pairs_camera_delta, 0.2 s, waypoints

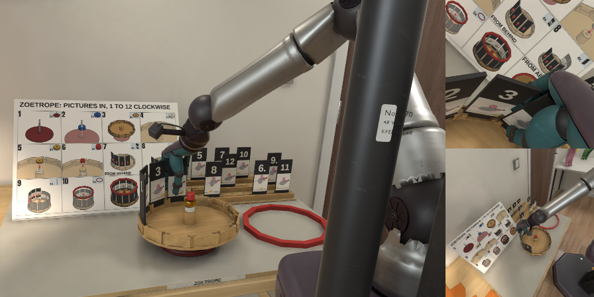R -122 94 975, -8 96 28, -53 -28 80, 17, tips 15 31 124, 21 63 125, 4 63 126, -12 63 122, -27 65 110. Base. Camera 460, 8 -96 -26

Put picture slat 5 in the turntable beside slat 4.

position x=+2 y=-33 z=-9 rotation rx=+0.1 ry=+0.2 rz=+0.1 grip=-1 thumb thumb_x=+0 thumb_y=+0 thumb_z=+0 index index_x=+0 index_y=+0 index_z=+0 middle middle_x=+0 middle_y=+0 middle_z=-1 ring ring_x=+0 ring_y=+1 ring_z=+0 little little_x=+0 little_y=+0 little_z=+0 | base forward=+1 left=+1 turn_left=+0.0
